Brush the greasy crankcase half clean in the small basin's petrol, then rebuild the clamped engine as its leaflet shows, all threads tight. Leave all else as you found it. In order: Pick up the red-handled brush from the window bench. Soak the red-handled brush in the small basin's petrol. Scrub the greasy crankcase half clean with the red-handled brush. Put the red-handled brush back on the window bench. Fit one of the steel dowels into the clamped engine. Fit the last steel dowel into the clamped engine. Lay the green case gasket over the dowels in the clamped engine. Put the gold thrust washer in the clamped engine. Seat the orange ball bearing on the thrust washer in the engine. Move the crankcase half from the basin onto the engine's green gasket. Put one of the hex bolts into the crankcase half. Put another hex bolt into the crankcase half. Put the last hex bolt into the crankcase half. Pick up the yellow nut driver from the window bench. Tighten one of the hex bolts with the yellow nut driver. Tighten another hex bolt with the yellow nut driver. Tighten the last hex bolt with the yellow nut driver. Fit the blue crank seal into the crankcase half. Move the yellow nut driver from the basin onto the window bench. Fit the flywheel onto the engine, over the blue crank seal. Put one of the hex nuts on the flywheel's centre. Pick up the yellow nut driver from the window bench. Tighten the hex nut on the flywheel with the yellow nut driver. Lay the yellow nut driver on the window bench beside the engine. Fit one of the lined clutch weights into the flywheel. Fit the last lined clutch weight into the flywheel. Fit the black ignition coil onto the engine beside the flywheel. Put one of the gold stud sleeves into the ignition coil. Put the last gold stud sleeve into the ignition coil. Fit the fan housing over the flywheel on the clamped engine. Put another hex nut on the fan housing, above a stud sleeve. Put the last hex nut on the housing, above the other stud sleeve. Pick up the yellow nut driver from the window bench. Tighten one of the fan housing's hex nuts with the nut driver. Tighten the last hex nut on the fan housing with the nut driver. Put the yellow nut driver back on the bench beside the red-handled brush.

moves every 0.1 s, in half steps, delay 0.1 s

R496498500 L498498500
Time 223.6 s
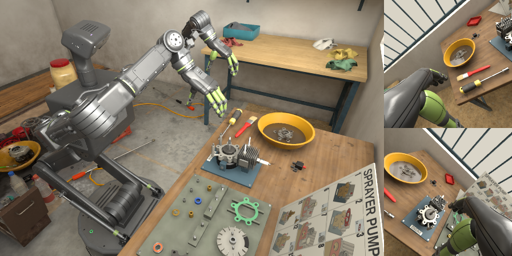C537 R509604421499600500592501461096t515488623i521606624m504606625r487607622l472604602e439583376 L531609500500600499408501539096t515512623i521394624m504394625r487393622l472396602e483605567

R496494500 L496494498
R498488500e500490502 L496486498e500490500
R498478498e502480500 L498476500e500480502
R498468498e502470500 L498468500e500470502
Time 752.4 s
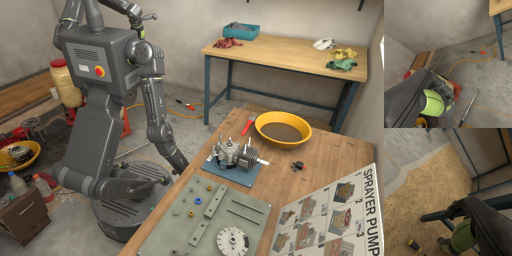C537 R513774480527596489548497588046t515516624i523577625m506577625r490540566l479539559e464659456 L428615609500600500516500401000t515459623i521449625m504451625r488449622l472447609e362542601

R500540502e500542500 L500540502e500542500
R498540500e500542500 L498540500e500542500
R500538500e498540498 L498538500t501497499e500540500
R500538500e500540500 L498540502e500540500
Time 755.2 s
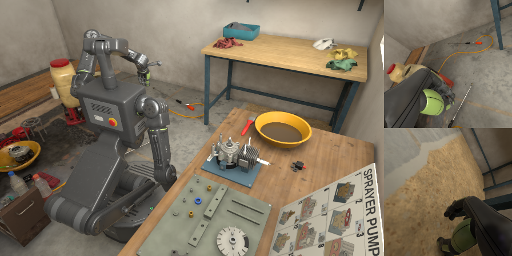C537 R513837480527596489548497588046t515516624i523577625m506577625r490540566l479539559e464722456 L428678609500600500516500401000t515459624i521449626m504451625r488449622l472447609e362604601

R500534500e499538494 L500536502e498540500
R500528500e493534487 L500530502t501496499e496536498
R500522500e493528485 L500524502e496530496
R500516500e497520494 L500516502e498520498
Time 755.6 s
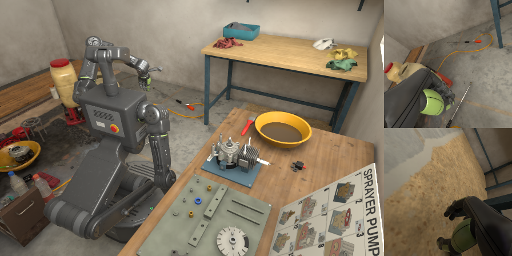C537 R513845480527596489548497588046t515516624i523577625m506577625r490540566l479539559e464730454 L428686609500600500516500401000t515459624i521449626m504451625r488449622l472447609e362613601

R500508500e500510500 L500510502t501497499e500510500
hold
R500500500
hold
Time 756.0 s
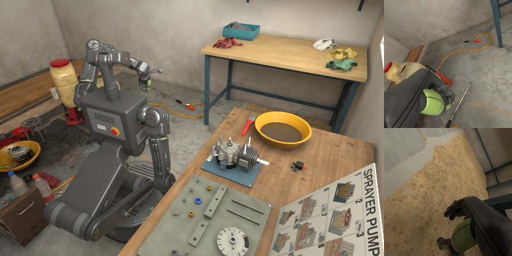C537 R513847480527596489548497588046t515516624i523577625m506577625r490540566l479539559e463732453 L428688609500600500516500401000t515459624i521449626m504451625r488449622l472447609e361616600

hold
B500499500
B500491498
B501477494
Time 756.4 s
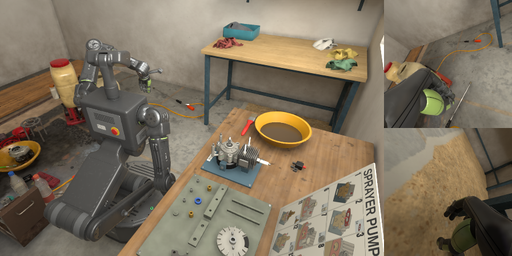C537 R513847480527596489548497588046t515516624i523577625m506577625r490540566l479539559e463732453 L428688609500600500516500401000t515459624i521449626m504451625r488449622l472447609e362616600

B501462491
B502451489
B502445487
B501444486
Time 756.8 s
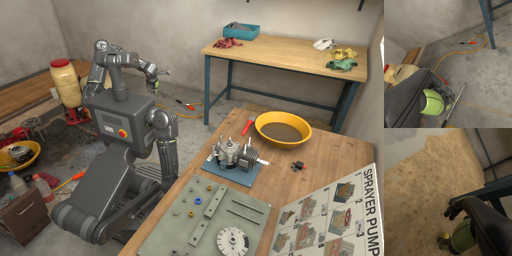C537 R526847472527596488550497587046t515516624i523577625m506577625r490540566l479539559e476733446 L445688602500600500513500401000t515459624i521449626m504451625r488449622l472447609e378616595

B501447487
B502455489
B501466492
B500480495
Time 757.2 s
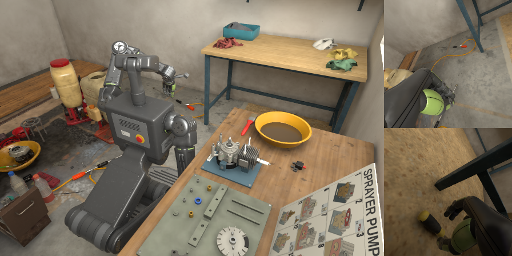C537 R546848458526596487553497585046t515516624i523577625m506577625r490540566l479539559e495732434 L471688591499600501510501400000t515459624i521449626m504451625r488449622l472447609e403616587

hold
hold
hold
hold
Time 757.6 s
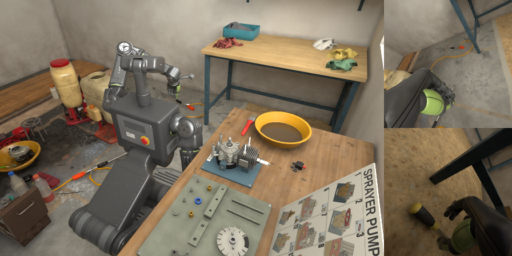C537 R550847454526596487554497584046t515516624i523577625m506577625r490540566l479539559e499732431 L475688589500600500509500400000t515459624i521449626m504451625r488449622l472447609e408616585

hold
hold
hold
R508500503
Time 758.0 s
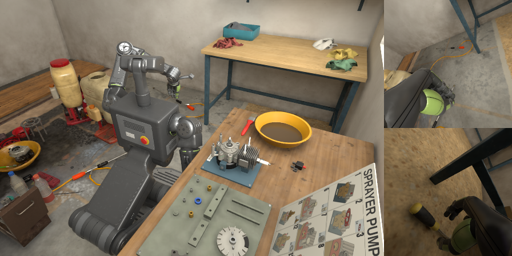C537 R550847454526596487554497584046t515516624i523577625m506577625r490540566l479539559e499732431 L475688589500600500509500400000t515459624i521449626m504451625r488449622l472447609e408616585

R514502505500502498500
R517502506
R516504506500504498500
R517502506
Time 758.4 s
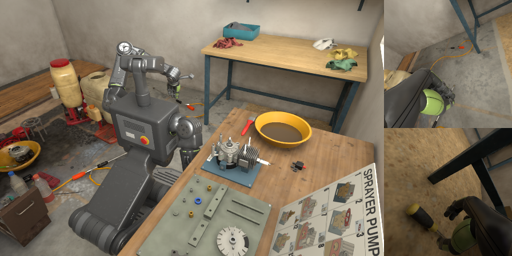C537 R553848455527596487555496584046t515516624i523577625m506577625r490540566l479539559e501733433 L475688589500600500509500400000t515459624i521449626m504451625r488449622l472447609e408616585

R516502506502502498500
hold
hold
R500498500
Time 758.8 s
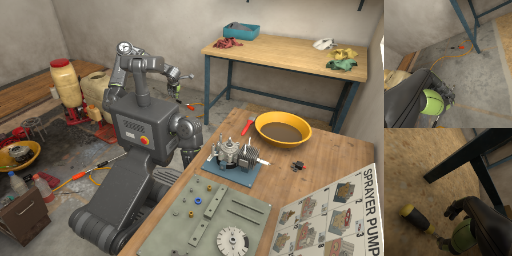C537 R556849456528595488556494583046t515516624i523577625m506577625r490540566l479539559e503734436 L475688589500600500509500400000t515459624i521449626m504451625r488449622l472447609e408616585

hold
R500500500
R500510500e500512502 L500510502e500510500
R500526500e498528500 L500528502i500502499e500528500
